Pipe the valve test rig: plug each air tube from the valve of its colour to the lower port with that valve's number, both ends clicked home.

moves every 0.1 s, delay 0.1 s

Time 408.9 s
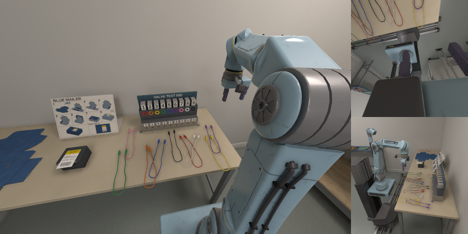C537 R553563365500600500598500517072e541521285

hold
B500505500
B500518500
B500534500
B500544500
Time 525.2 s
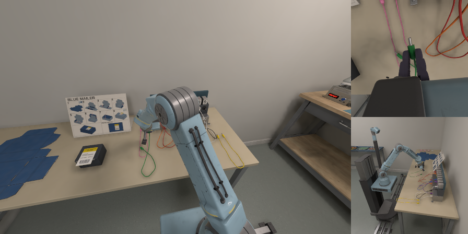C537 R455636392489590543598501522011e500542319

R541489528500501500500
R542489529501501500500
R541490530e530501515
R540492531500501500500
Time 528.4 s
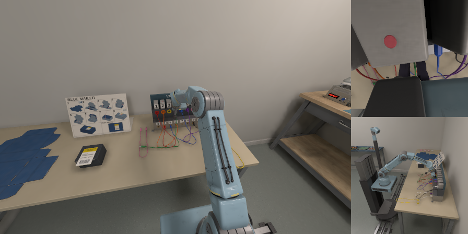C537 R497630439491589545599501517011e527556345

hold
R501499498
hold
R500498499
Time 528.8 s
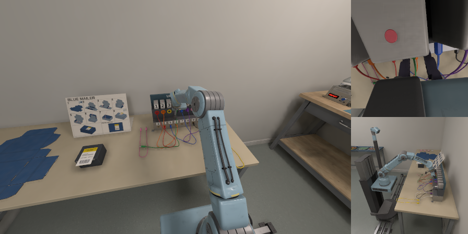C537 R497630438491589545598501517026e527556345

R499489494
R496480487500499500500
R488483481500493499500
R481494478498486498500
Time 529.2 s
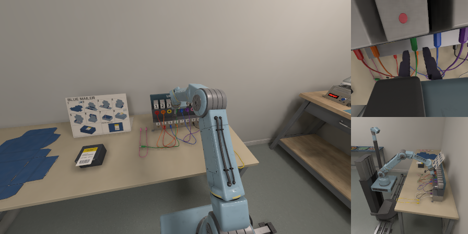C537 R495625435491589545598501519026e527552342

R475501474498483498500
R470503470498482498500
R466505467498482497500
R467506468498482497500
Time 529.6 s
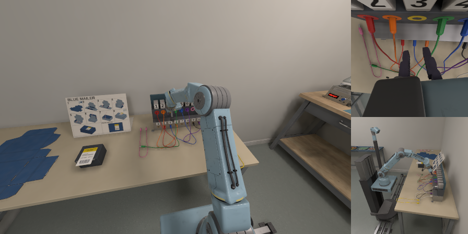C537 R484625423483591539590498543026e528548338

R469506469498483498500
R471506470497483498500e500499498
R470506469497482498500
R471507470498482498500
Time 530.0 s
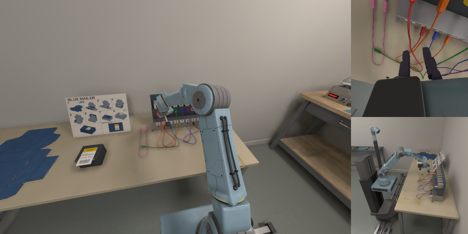C537 R471628409478592531576497565026e526546335

R472509471498483498500
R473513472498483498500
R476517475498482498500
R476521475497482498500
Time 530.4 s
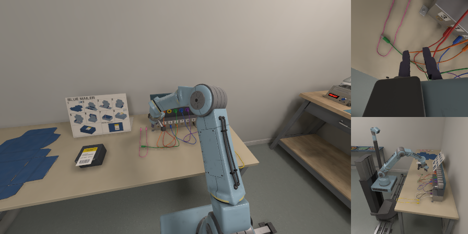C537 R459632397474594522556496583026e524546335

R479525478497483498500
R480528479498483498500
R480530478498482497500
R481531479498482497500
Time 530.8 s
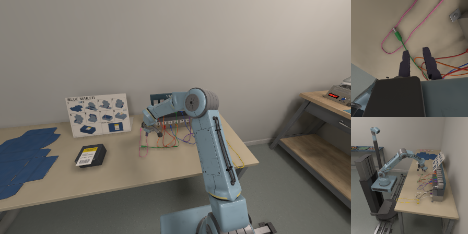C537 R449643387473596511532498595026e520552340

R483528482498484498500
R485524483498487499500
R491514490499493499500
R498505497500497500500
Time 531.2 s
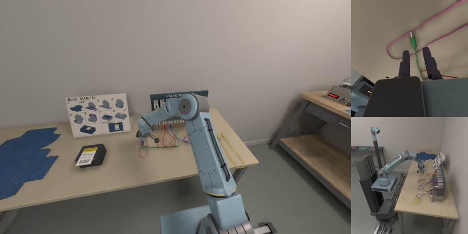C537 R443655379474597503510500599026e515559345

hold
hold
R498512500
R496524501500499500500
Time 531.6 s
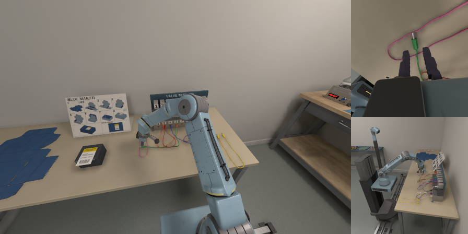C537 R442655379474596503509500600026e514560346

R497526502
R500518503
R501509503
hold
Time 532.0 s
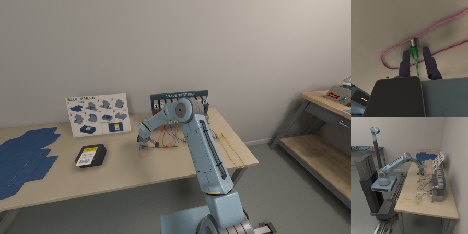C537 R442665380474596502508500600026e511566349

hold
hold
R500500500500500500474
hold
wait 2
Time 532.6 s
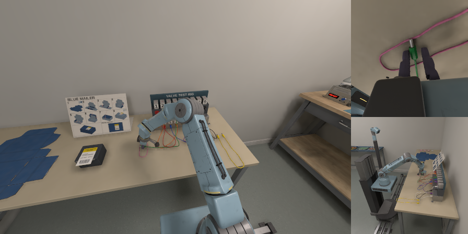C537 R442665380474596502508500600018e511566349

hold
hold
hold
hold
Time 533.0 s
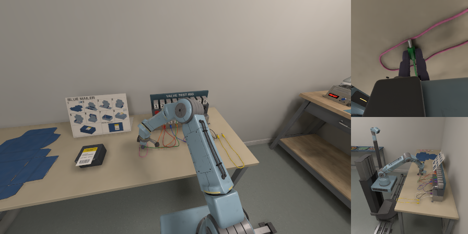C537 R442665380474596502508500600011e511566349

R503494498500501500500
R509482496500502500500
R521474493500505500500
R535473490500511500500
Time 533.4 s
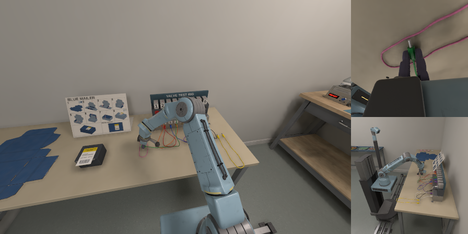C537 R443662379474596503510500600011e513563348

R544474488500516500500
R547474487500517500500
R548477492499517500500
R550479499499517500500e531475477
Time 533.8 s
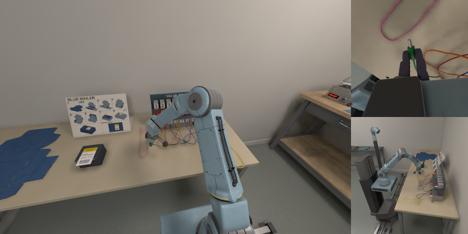C537 R461650374475596508530499595011e524548337

R550481507500517500500e531481480
R550484513500516500500e527486483
R551485517500517500500e525489485
R551484519500517500500
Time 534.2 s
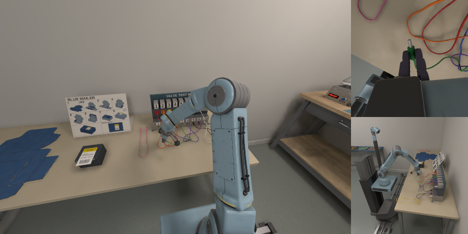C537 R482642377477596514553500585011e537539328

R547482523500517500500
R540480529500517500500
R533479536500518500500
R526480541500518500500
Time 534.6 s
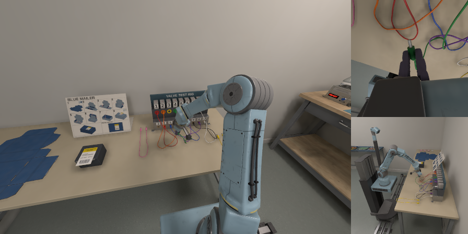C537 R502635387481596520573500568011e545536323

R523486546500517500500
R522493548500516499500
R522501548500516500500
R520509545500516500500
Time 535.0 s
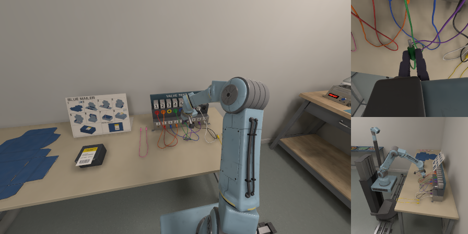C537 R513628406487596523588500547011e546540329

R516521535501517500500
R509535521501518499500
R506544509500514499500
R506551507500508500500
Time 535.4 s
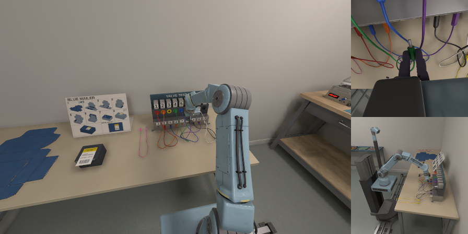C537 R520636421493596526597501524011e543549339

R508545510
R507534512
R505520510
R503509505
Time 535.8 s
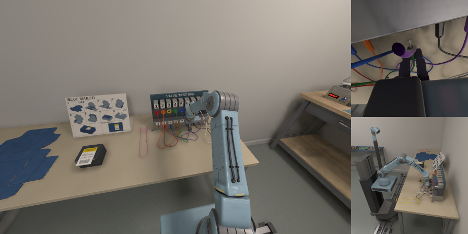C537 R522655425495596526599501517011e542559348

R501501501
hold
hold
hold
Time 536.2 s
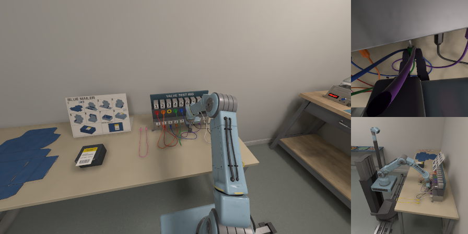C537 R523657427495596527599501517011e542561350

hold
R500501502
R499501505
R499501507
R498500508
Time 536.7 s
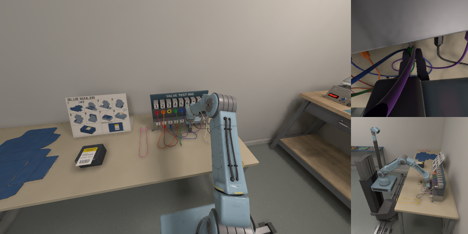C537 R523657428495596527599501517011e542562350

R498500511
R497500514
R497500518
R496500520
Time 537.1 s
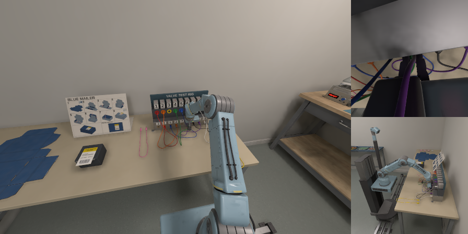C537 R522657431495597526599501517011e542565353

R497500518
R497500515
R499500507
R500500499
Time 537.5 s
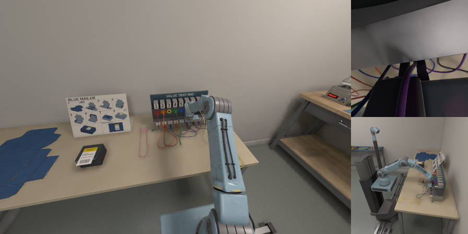C537 R522657433495597524599501516011e541567355

R500500497
hold
hold
R500499497499500500514
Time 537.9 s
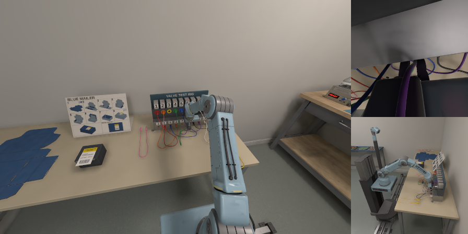C537 R522657432495596527599501517011e541565352

hold
hold
hold
R500499500
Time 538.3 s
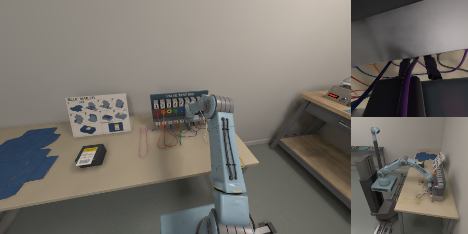C537 R522657432495596526599501517026e541564352

R500488495e504491494
R499475491e504482487
R500461493501502500500e501476482
R499452497502504500500e498475480
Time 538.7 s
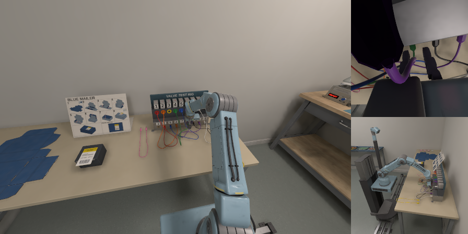C537 R522650429495596527599501517026e542561350

R495448499503504500500
R488451500503504500500
R472464500503505500500
R458478499503506500500
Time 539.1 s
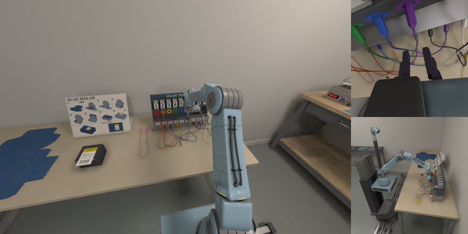C537 R519629429497595531600500510026e540551341

R449491499502505500500
R448497499502504499500
R447500499502504499500
R446500498503504500500
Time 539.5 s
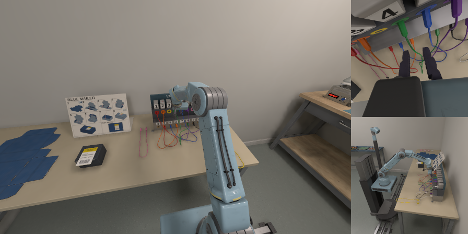C537 R497625428500594534600499503026e526550340

R447500498503504500500
R447500498503504500500
R446501498502504500500
R448500498502504500500
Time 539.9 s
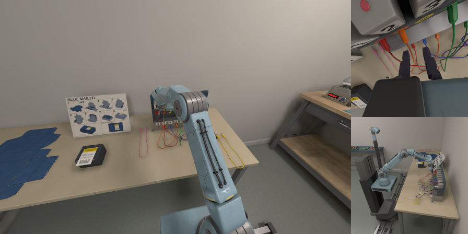C537 R473625427502592538600499496026e511554339

R448500498503504500500
R447501498503504500500
R447503498503505500500
R451508499503505500500
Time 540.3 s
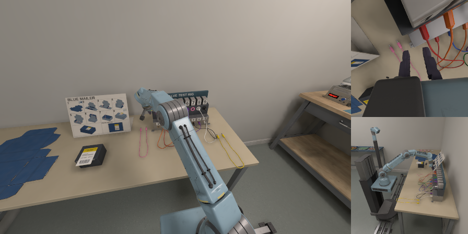C537 R451625426504591541599500490026e495563339

R459523499503505500500
R472538499503505500500e479531504
R486549500503505501500
R497550501503504501500
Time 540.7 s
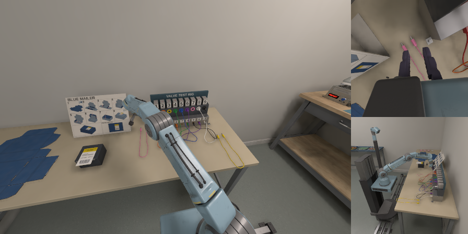C537 R435637426508589544598500482026e482578340

R501546500502503500500
R500535499502502500500
R500520500
hold
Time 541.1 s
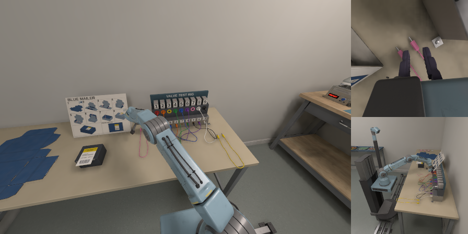C537 R435654426510588547598501478026e478585342

R501500500500501500500
hold
hold
R499503501500494500500
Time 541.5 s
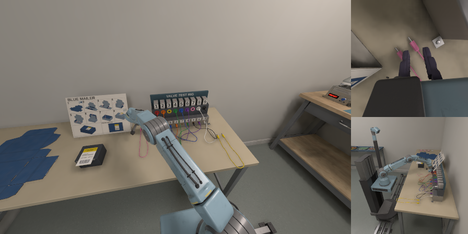C537 R435655426510588547597501477026e478586342

R498508502500488500500
R499512502500489500500
R499515502500493500500
R499517501500496500500
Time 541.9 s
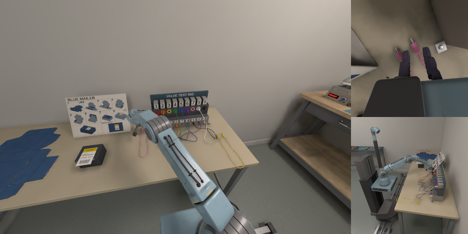C537 R435659427504588548600501490026e480585343

R500516500
R502511500
R503507500
R503503500
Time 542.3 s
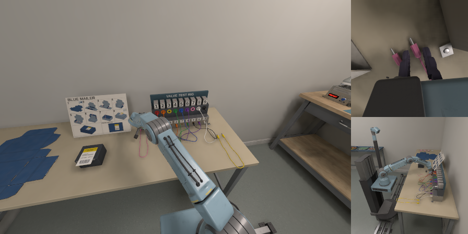C537 R435664427502588548600501493026e480588344

hold
hold
R500500500500500500475
hold
hold
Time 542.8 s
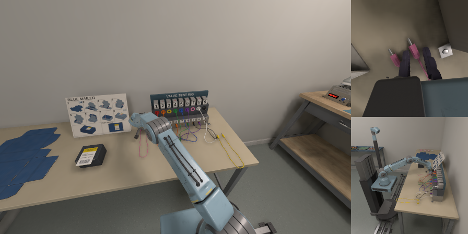C537 R435665427503588548600501492025e480588344

hold
hold
hold
R500498499
